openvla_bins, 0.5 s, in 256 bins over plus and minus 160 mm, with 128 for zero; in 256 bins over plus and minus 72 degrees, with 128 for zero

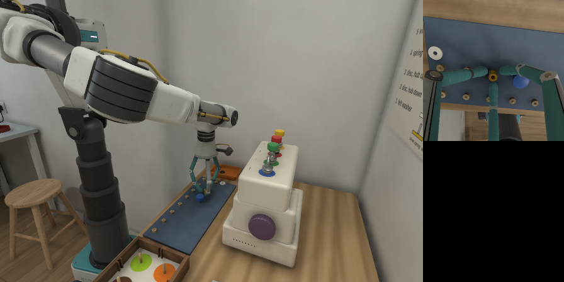R -21 182 826, -1 93 36, -75 23 -61, 24, tips 0 -18 199, 16 9 200, -16 9 200. Base. Camera 500, 1 -93 -36

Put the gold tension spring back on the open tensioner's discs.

128 128 128 128 128 128 19 128 132 128 124 126 128 132 125 128 128 128 128
